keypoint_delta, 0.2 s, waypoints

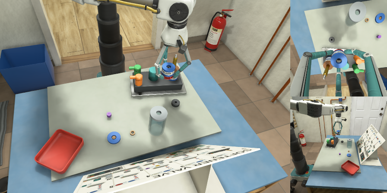R 109 529 570, 0 100 0, -94 0 33, 41, tips 0 -26 199, 24 14 199, -23 13 199. Base. Camera 1484, 3 76 65, 100 -5 0

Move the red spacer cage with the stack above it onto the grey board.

R482554463484501499518501501t500509498i489493497m511493497 B500500500
